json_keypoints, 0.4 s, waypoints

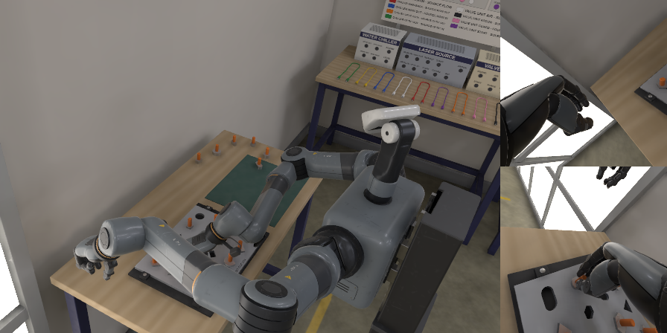R 425 234 47, 1 4 -100, 72 69 4, 4, tips 17 36 123, 24 57 125, 6 57 124, -14 42 56. L 522 456 187, 0 0 -100, -100 0 0, 23, tips 17 -27 124, 25 -66 125, 6 -66 124, -13 -40 66. Base. Camera -109 901 1043, 41 -71 -58, -82 -56 10
{"right": {"points": [424.6, 228.7, 167.0, 416.8, 225.8, 46.7, 434.2, 242.3, 47.5], "thumb": [16.6, 36.3, 123.3], "index": [24.4, 56.8, 124.6], "middle": [5.6, 56.7, 123.6], "ring": [-13.5, 42.4, 56.2]}, "left": {"points": [521.8, 455.5, 307.4, 500.6, 456.1, 187.3, 543.2, 456.1, 187.4], "thumb": [16.8, -27.0, 123.7], "index": [25.2, -65.9, 124.6], "middle": [5.6, -66.1, 124.2], "ring": [-13.1, -40.3, 66.5]}, "base": [0.0, 0.0, 0.000]}

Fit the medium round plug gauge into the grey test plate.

{"right": {"points": [424.8, 229.2, 168.3, 415.0, 224.0, 48.0, 436.2, 244.1, 48.9], "thumb": [16.3, 33.1, 123.7], "index": [24.5, 59.8, 124.9], "middle": [5.6, 60.1, 124.0], "ring": [-13.4, 42.4, 56.1]}, "left": {"points": [522.0, 455.6, 307.2, 500.8, 456.1, 187.2, 543.3, 456.2, 187.2], "thumb": [16.9, -26.9, 123.8], "index": [24.8, -66.2, 125.3], "ring": [-13.4, -40.7, 66.0]}}
